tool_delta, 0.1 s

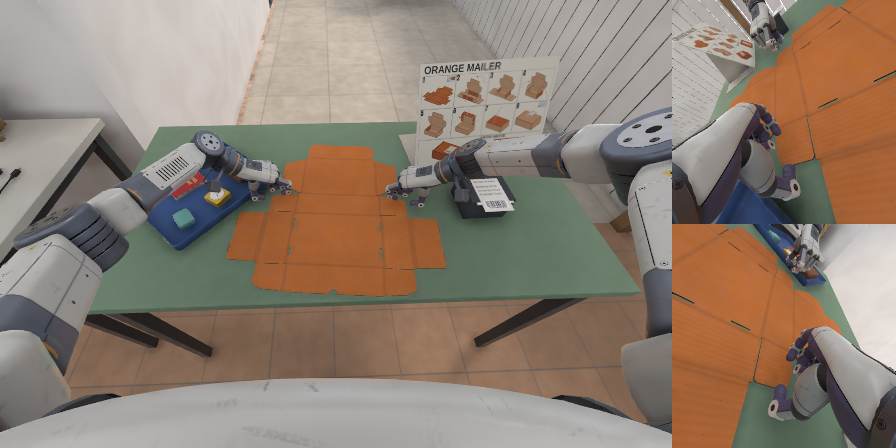R 191 601 502, -13 99 3, -96 -14 25, 22, tips 16 21 106, 17 72 107, 6 44 73, -10 40 65, -21 39 59. L -178 598 519, 15 99 2, -98 15 -16, 28, tips 16 -17 107, 16 -76 108, 7 -43 74, -10 -40 66, -22 -39 60. Base. Head 0 55. Camera 1402, 0 82 58, 100 0 0

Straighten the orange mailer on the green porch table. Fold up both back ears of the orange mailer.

R501503523500500500503t500498501i500502501m500500502r500500502l500500501 L501498523499500500496t501496499i500503498m500500500r500500499l501500500 B500500500
